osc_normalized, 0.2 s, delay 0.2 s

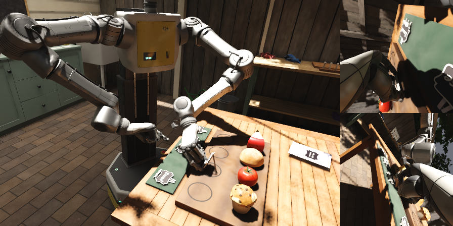R 466 -199 785, 45 33 -83, 2 93 37, 0, tips 27 85 103, 30 114 134, 5 43 70, -11 40 64. L 627 -91 776, 58 34 -74, -56 83 -6, 31, tips 13 -16 134, 16 -78 136, 7 -48 68, -11 -47 60. Base. Camera 1065 -548 1286, -74 51 -44, 55 84 4

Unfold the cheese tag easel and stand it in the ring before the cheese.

[-0.005, 0.011, 0.000, 0.000, 0.000, 0.000, 1.00, 0.000, 0.000, 0.000, 0.000, 0.000, 0.000, 0.000, 0.000, 0.000, 0.000, 0.000, 0.000, -0.096, -0.025, 0.043, -0.068, 0.110, 0.000, 0.19, 0.000, 0.014, 0.000, 0.000, -0.041, 0.000, 0.000, 0.011, 0.050, 0.000, 0.015, 0.043, 0.000, 0.000, 0.000]
